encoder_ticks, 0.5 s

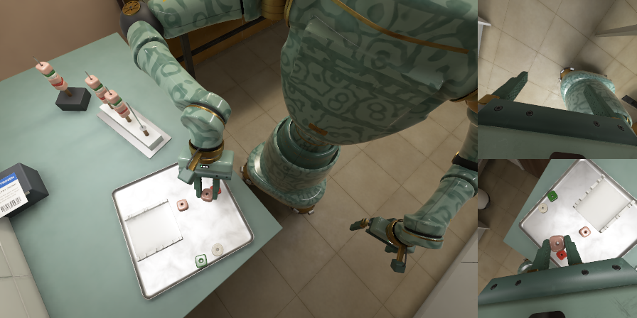R joints 85 49 -81 122 86 -88 -107, 511 -151 884, 39 20 -90, 45 -89 -1, 28. L joints -9 34 -4 124 71 -120 62, 305 323 674, 0 0 -100, 0 -100 0, 110. Torso joints 247. Base. Camera 606 -28 1413, -37 -19 -91, -54 84 5
3015,2603,1127,3431,3026,1047,827,28,1951,2431,2006,3463,2857,680,2755,110,247,0,0,2048

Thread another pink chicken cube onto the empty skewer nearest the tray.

3069,2833,1164,3564,3128,991,925,23,1951,2431,2006,3463,2857,680,2755,110,247,0,0,2048
